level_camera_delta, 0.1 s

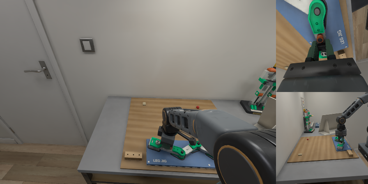R 140 548 355, 0 100 0, -36 0 -93, 23. Base. Camera 622, 0 57 82, 100 0 0

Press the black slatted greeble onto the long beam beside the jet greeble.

R500507501500500500478
